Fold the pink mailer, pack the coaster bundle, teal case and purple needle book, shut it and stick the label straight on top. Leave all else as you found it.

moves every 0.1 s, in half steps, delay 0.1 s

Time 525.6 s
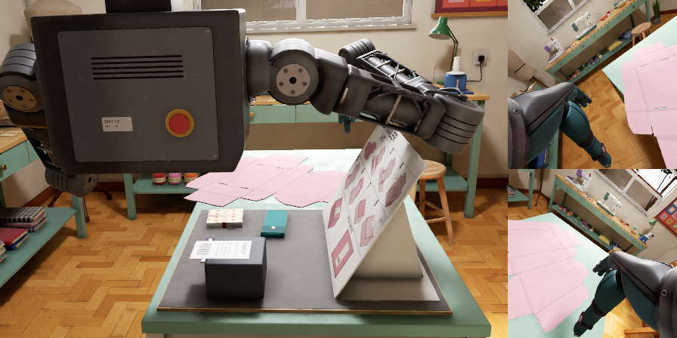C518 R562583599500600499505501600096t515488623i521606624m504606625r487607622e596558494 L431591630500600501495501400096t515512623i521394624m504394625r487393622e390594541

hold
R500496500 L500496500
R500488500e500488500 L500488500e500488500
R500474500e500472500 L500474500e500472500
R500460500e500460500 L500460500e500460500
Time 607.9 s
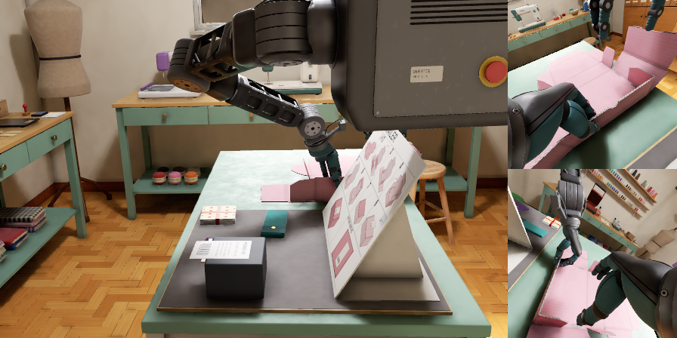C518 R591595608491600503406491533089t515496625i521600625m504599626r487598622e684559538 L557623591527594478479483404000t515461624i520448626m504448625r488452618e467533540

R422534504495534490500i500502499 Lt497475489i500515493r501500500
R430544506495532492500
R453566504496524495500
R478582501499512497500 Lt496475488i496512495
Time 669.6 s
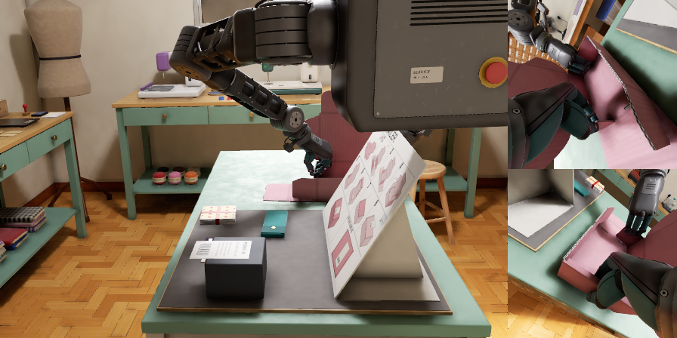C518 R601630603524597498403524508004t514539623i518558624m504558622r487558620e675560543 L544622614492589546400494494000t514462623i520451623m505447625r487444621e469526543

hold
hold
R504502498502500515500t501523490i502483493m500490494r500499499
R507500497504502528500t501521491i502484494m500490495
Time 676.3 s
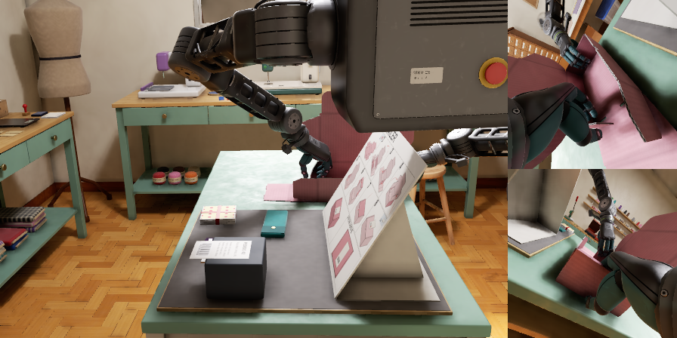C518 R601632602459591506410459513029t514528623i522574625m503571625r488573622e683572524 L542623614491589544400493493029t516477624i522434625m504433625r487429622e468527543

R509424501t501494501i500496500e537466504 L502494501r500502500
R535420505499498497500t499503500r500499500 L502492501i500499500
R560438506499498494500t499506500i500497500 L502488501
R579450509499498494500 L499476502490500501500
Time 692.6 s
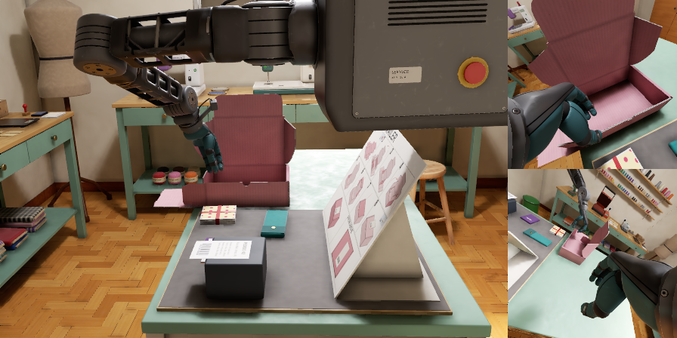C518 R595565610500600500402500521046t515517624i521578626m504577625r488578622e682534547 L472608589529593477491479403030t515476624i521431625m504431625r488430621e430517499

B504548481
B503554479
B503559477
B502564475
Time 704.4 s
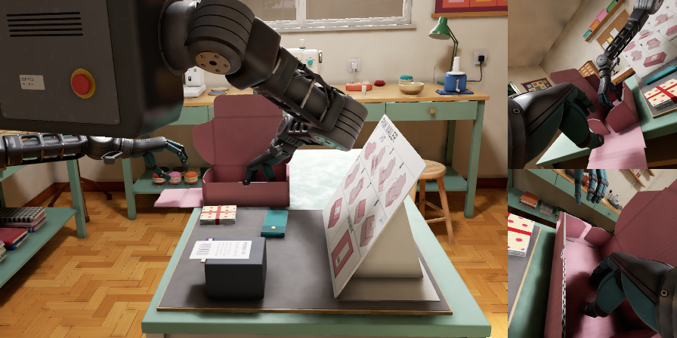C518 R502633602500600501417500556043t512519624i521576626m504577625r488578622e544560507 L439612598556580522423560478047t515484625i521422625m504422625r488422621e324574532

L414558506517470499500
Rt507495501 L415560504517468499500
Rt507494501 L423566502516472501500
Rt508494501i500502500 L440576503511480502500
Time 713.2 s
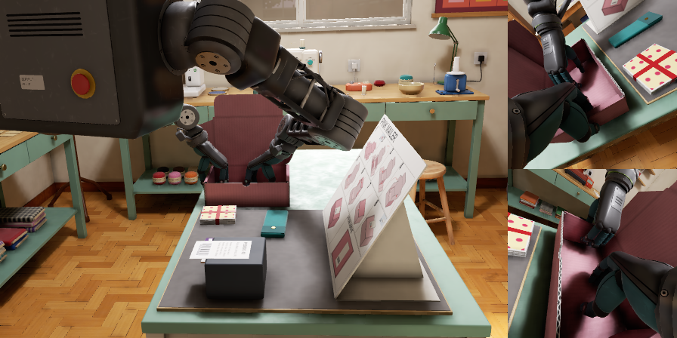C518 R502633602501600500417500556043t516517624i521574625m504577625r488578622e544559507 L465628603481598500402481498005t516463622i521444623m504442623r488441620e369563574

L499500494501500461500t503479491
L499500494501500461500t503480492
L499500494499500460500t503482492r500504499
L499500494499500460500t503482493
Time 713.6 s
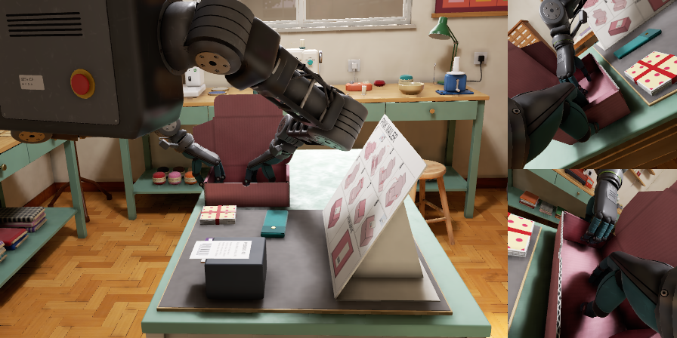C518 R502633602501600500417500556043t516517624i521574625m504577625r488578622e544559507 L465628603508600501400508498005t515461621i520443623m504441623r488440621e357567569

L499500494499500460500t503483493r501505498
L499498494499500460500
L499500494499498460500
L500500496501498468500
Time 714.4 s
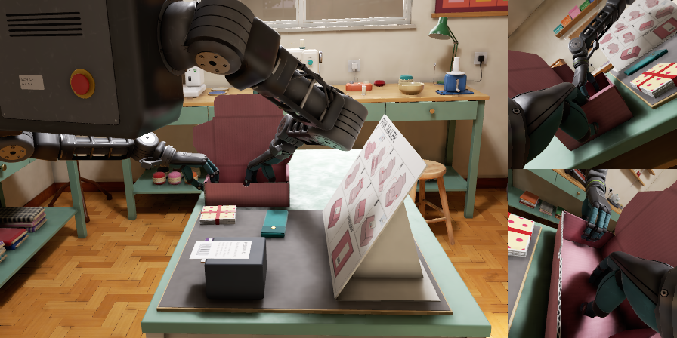C518 R502633602501600501417500556043t516517624i521574625m504577625r488578622e544559507 L464627603545589501411545498005t515461621i520442624m504440623r488439622e348575557

hold
L505510496
L505512496e502504497
L503514495
hold
L503516495t503485495
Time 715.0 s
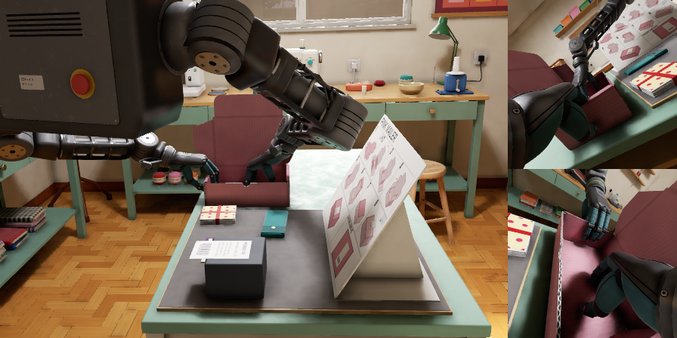C518 R502633602501600500417500556043t516517624i521573625m504577625r488578622e544559507 L464628603545589501411545499005t515461621i520442624m504440623r488439622e348574557

L503518495
Lt503483493i500509497m500503499r500504499
L503518495
hold
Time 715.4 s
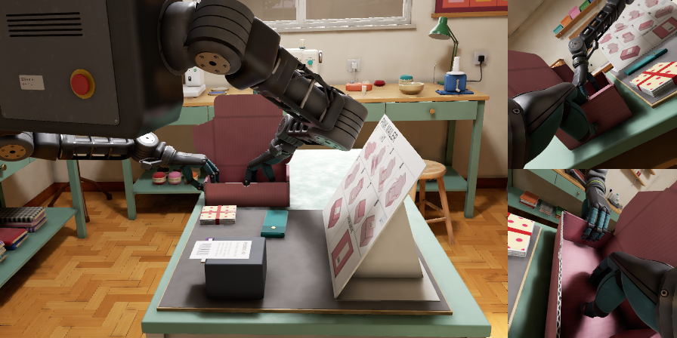C518 R502633602501600500417500556043t516517624i521573625m504577625r488578622e544559507 L464628603545589501411545499005t515461621i520441624m504440623r488439622e348575557

hold
hold
hold
L503520495
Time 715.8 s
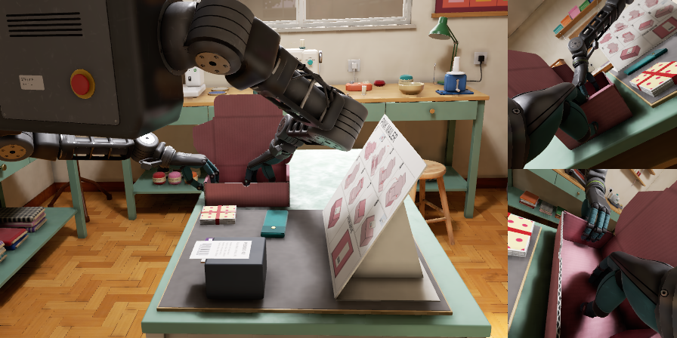C518 R502633602501600500417500556043t516517624i521573625m504577625r488578622e544559507 L464628603545589501411545499005t515460620i520441624m504440624r487438622e348575557

L503522495
L501524494
L501526494500498500500
L501528494
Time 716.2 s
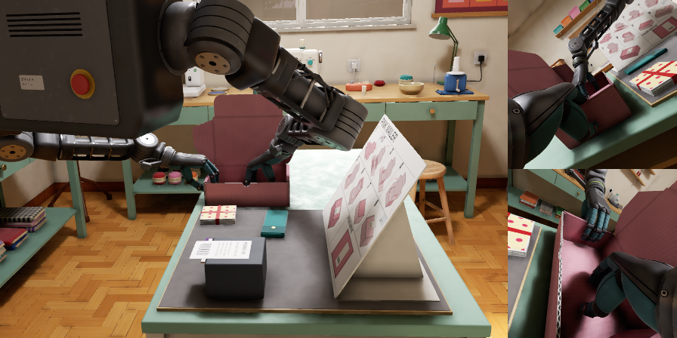C518 R502633602501600500417500556043t516517624i521573625m504577625r488578622e544559507 L464628603545589501411545498005t515460620i520440624m504439624r487438622e348575557

L501530494
L501530494499500497500
hold
hold
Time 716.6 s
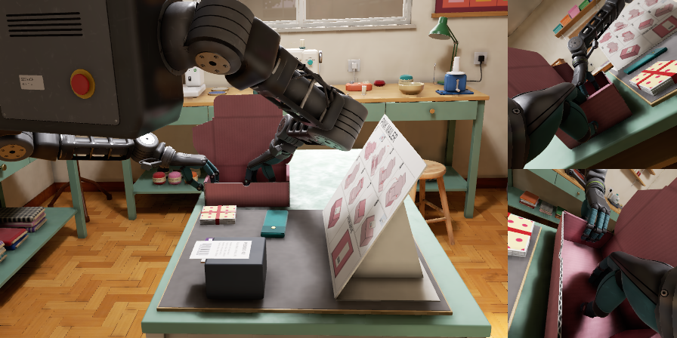C518 R502633602501600500417500556043t516517624i521573625m504576625r488578622e544559507 L464628603545589501411545499005t515459620i520440624m504439624r487438622e348575557

L502526492t502488497i500508498m500503499r500504499
L502522492t501496499i500503499m500501500r500501500
L501518494t500501500i500499500m500499500r500499500
L501514494t500503500i500497500m500497500r500497500
L501508494t500505500i500495500m500495500r500495500
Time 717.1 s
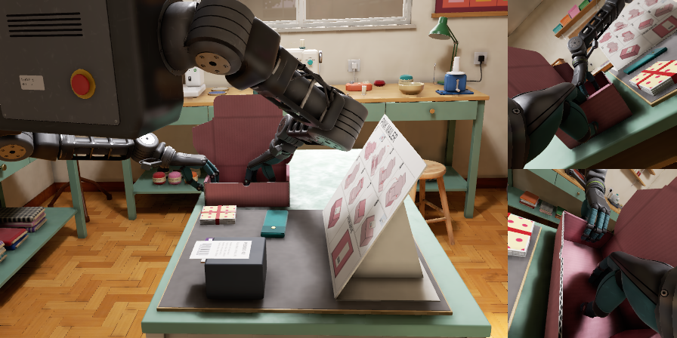C518 R502633602501600500417500556043t516517624i521574625m504577625r488578622e544560507 L464628603545589501411545499007t515461620i521439624m504439624r487437623e348575557

L501496494t500512503i500491501m500491501r500490499
L500476496t501515504i500489501m500492501
L496454500t500515503i500493501
L483432504501500503500t500507501i500498500
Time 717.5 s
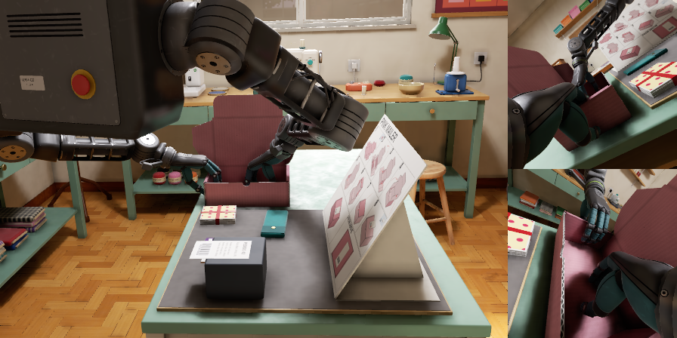C518 R503633602500600501417500556043t516518624i521574625m504577625r488578622e544560507 L465627602545589501411545498027t515472623i521429625m504430625r487429622e348575557

L468420506500500504500i500501500m500499500
L438428513500500507500m500499500
L413446519500502512500r500501500e433446510
L400456521499502513500e431442505
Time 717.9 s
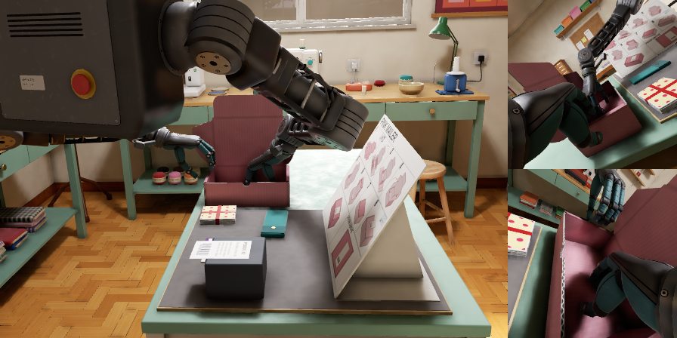C518 R503633602500600501417500556043t516518624i521574625m504577625r488578622e544560507 L458612604543590501410543498036t515479624i521427625m504428625r487427621e339567560

L406460527498502511500t500497500i500503500m500503500r500504500e442450499
L435472549498498499500t501492499m500502499e471476498
L467484576499494486500t500497500m500502500
L492492596500490477500t501490498i500505499m500503499
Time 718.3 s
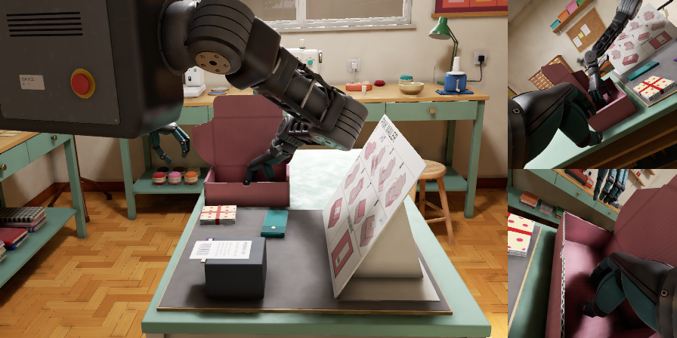C518 R503633602500600501417500556043t516517624i521574625m504577625r488578622e544559507 L440604610537593501407537499032t515477624i521430625m504430625r487430621e327557561

L508498599501486475500t499502501i500500501m500501501
L528502573501486479500t500493499i500504500m500502500
L547502538501486487500t499505502i500498501m500499501
L556502504501486494500
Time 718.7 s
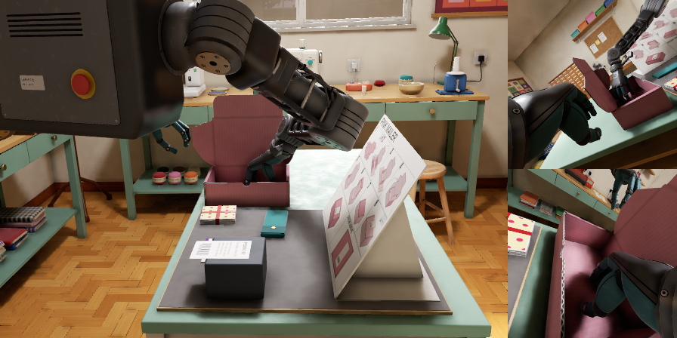C518 R503633602500600501417500556043t516518624i521574625m504577625r488578622e544560507 L442602630552585505415552491026t515472623i521432625m504431625r487431621e336564562

L555502480501486498500
L532502456500486500500t500502500e482492496
L509500440500486500500
L495504431502488501500
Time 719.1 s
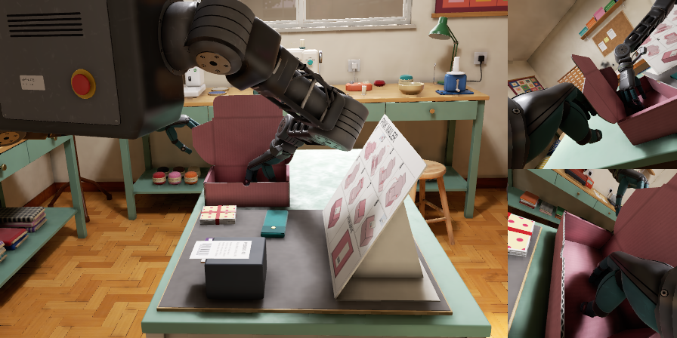C518 R503633602500600501417500556043t516518624i521575625m504577625r488578622e544560507 L452602628554584510418555483030t515475625i521431626m504431625r487431621e339566562

L502508431500490500500
L510510445499488502500i501500500
L518508455500486500500e494504491
L524504461500486500500e509540466
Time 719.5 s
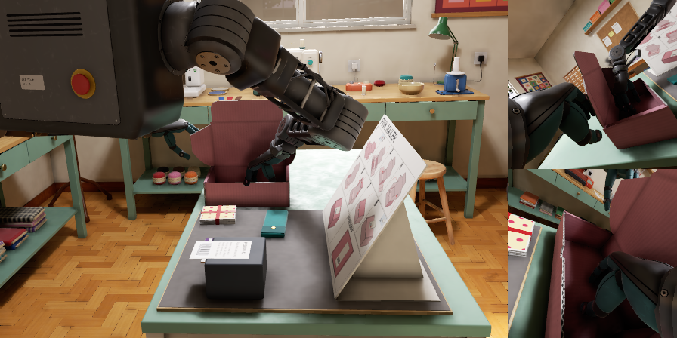C518 R503633602500600500417500556043t516517624i521574625m504577625r488578622e544559507 L453603616552584516419554476029t515475624i520431625m504431625r487431621e331562560

L531504461498482499500i501498500e533582431
L537500471498472499500e560606403
L539500482500464500500i502496500
L536500494499460502500
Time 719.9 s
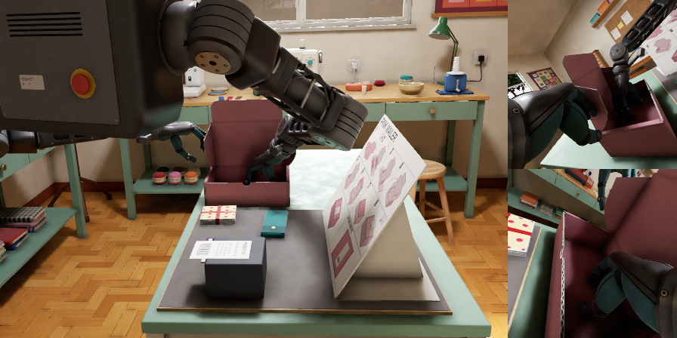C518 R502633602500600500417500556043t516517624i521574625m504577625r488578622e544559507 L459603610550584523424555465029t515475624i521433625m504431625r487431621e337575548

L534500502499458502500
L533500504499458502500i500498501
L522500502501470503500e582532435
L495502504501496503500i499500500m501496500
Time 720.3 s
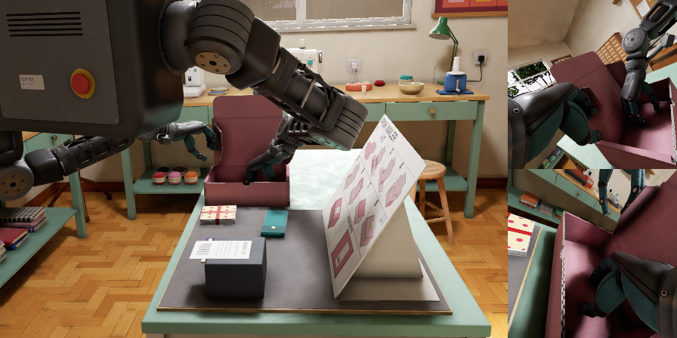C518 R503633602500600500417500556043t516517624i521574625m504577625r488578622e544559507 L466602610542584536437555445029t515475624i522430625m504433625r487431621e359591527

L468504506501518503500i499501500m501496501
L454504507499528502500i499501500
L455504505499530502500
L457504504500530500500m500501500
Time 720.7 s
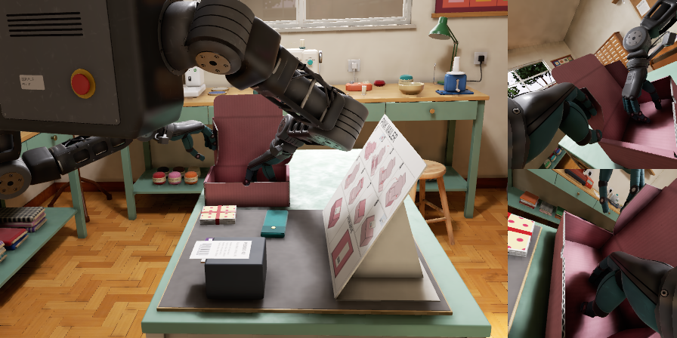C518 R503633602500600501417500556043t516518624i521574625m504577625r488578622e544559507 L462602611543584533434555449030t515475624i521431625m505430626r487431621e351588532

L462504505500524500500
L475502503
L491502499497504501500
hold
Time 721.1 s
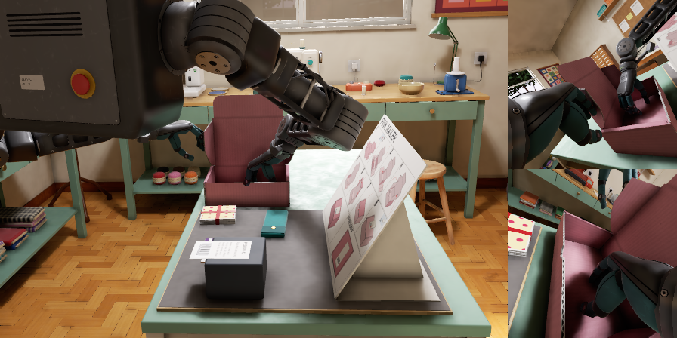C518 R503633602500600500417500556043t516517624i521574625m504576625r488578622e544559507 L455602612548584527426555460030t515475624i521431626m505430626r487431621e336577545

hold
hold
R497482486 L475498492
R495440481e534472483 L454496483
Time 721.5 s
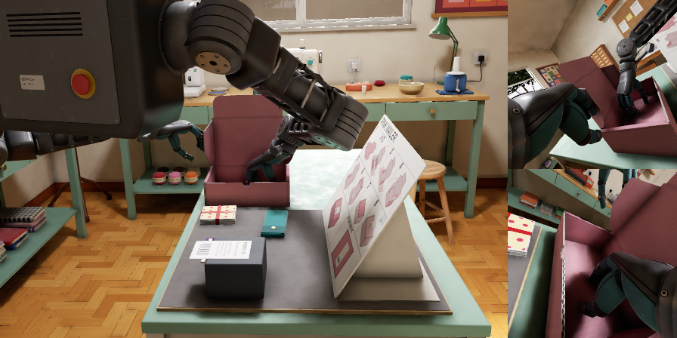C518 R503633602500600501417500556043t516518624i521574625m504577625r488578622e544559507 L456602611548584525426554460030t515475624i521431626m505430626r487431621e336576545

R495402485t499499500i500502500 L448494477
R503396488 L461492476
R510422483 L478492475
L491498480
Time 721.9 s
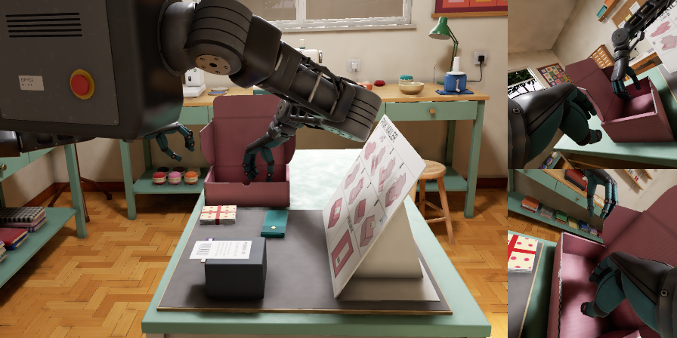C518 R502617598500600501417500556045t515517625i521577626m504577625r488578622e551553503 L447601607548584526426554460030t515475624i521430626m505430626r487431621e327572542

R504496493
R501500503
hold
R509490489 L500498488
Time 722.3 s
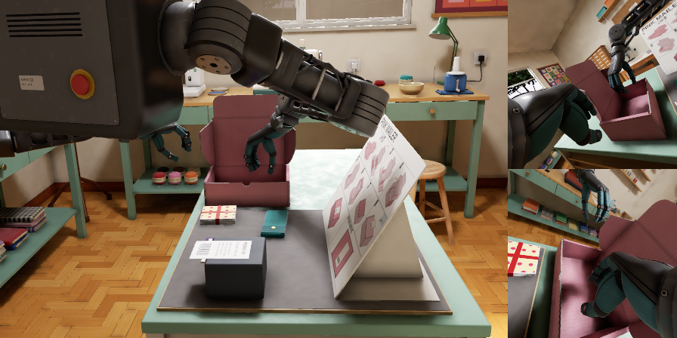C518 R503612597500600500417500556045t515517625i521578625m504577625r488578622e553551502 L445600605548584525426554460030t515475624i521430626m505430626r487431621e325572540

R520474475 L500496477
R541466457 L504494460
R559470442 L506492448
R574472445502498504500 L508490441
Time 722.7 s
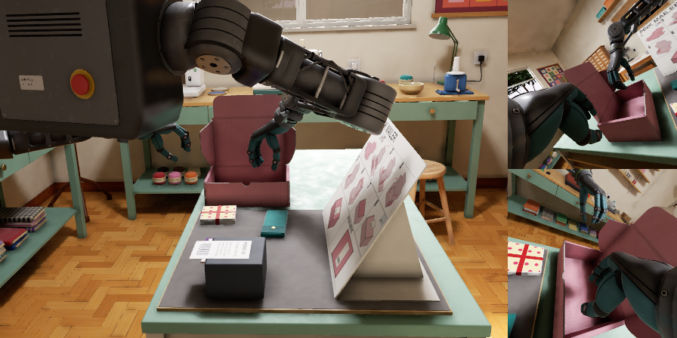C518 R507608592500600501417500556045t515517625i521578625m504577625r488578622e557549497 L446599601548584525426554460030t515475624i521430626m505430626r487431621e325573537

R583470460505498508500 L509490440
R591464478505498510500 L508488441
R597462491508496514500 L509488440
R601462496509496515500 L509488440
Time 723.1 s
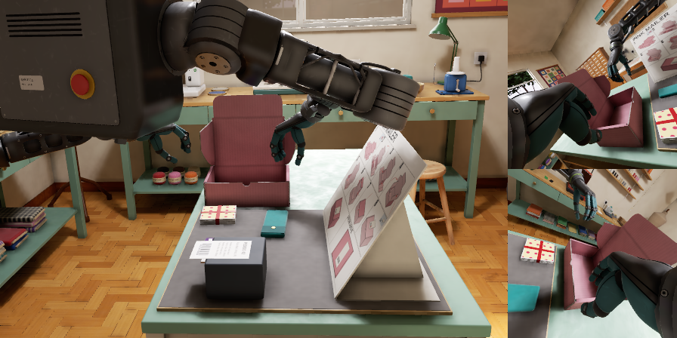C518 R524601584496600503417494555046t515517625i521578625m504577625r488578622e563544484 L447597588548584525426554460030t515475624i521430626m505430626r487431621e326577527

R600464498509496515500e508484491 L509490440
R569474498 L507492458
R531488500502498504500
hold
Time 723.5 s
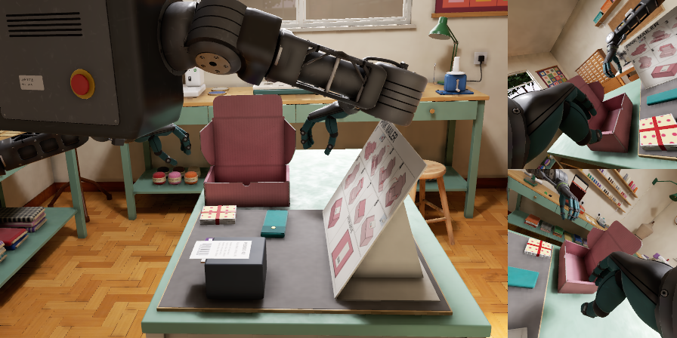C518 R543594584485599509416483552046t515517625i521578625m504577625r488578622e565541482 L450595577548584525426554460030t515475624i521430626m505430626r487431621e327580518

hold
hold
L501500498
Lt500501500i500499500
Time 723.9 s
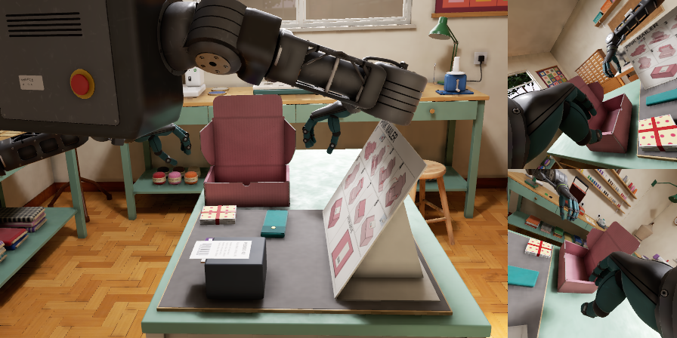C518 R543593584485598509416482552046t515517625i521578625m504577625r488578622e565541482 L449595577548584525426554460030t515475624i521430626m505430626r487431621e327580518

Lt500510502i501487500m499494500r500498500
R500500500 Lt497531500i500471498m499479500r500486501
Lt500549490i500454489m499455491r500463496
Lt499548483i500452481m500449484r500453490
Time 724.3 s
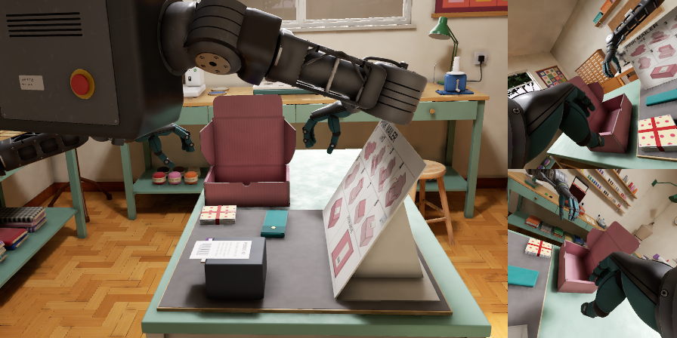C518 R543593584485598509416482552046t515517625i521578625m504577625r488578622e565541482 L450595577548584525426554460064t513494626i521411625m504418626r487423622e327580517

Lt500532482r501458486
Lt501515489
Lm500492495r501488493
Lt502502497r500493494
